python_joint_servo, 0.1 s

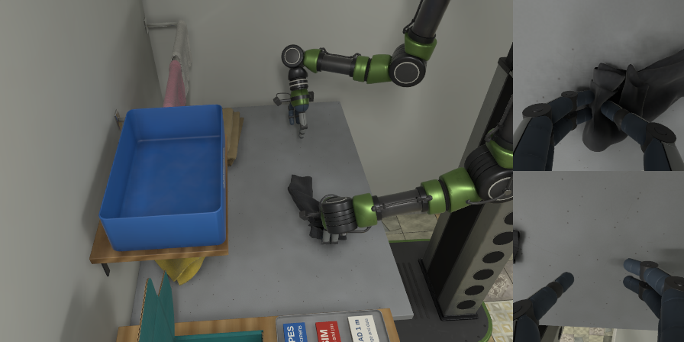R joints 22 2 90 36 -111 65, 433 -300 92, 0 0 -100, 17 -99 0, 60, tips 0 -39 145, 12 38 147, -12 37 146. L joints -1 -7 83 51 -83 78, 394 103 18, -1 -19 -98, -5 -98 19, 7, tips 0 12 142, 12 -13 144, -12 -13 144. Torso joints 717. Base. Camera 599 876 1001, -1 -73 -68, -100 4 -3
right.servo_j([0.387, 0.032, 1.563, 0.624, -1.936, 1.138])
right.gripper.move(0.060)
right.move_thumb(0.000, -0.039, 0.145)
right.move_index(0.012, 0.038, 0.147)
right.move_middle(-0.012, 0.037, 0.146)
left.servo_j([-0.018, -0.114, 1.447, 0.899, -1.449, 1.359])
left.gripper.move(0.007)
left.move_thumb(0.000, 0.012, 0.142)
left.move_index(0.012, -0.013, 0.144)
left.move_middle(-0.012, -0.013, 0.144)
torso.move(0.717)
base.move(0.000, 0.000, 0.000)

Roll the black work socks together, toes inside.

right.move_index(0.012, 0.038, 0.146)
right.move_middle(-0.012, 0.038, 0.146)
left.servo_j([0.002, -0.107, 1.424, 0.939, -1.465, 1.332])
left.gripper.move(0.000)
left.move_thumb(0.000, 0.006, 0.141)
left.move_index(0.012, -0.008, 0.143)
left.move_middle(-0.012, -0.009, 0.143)
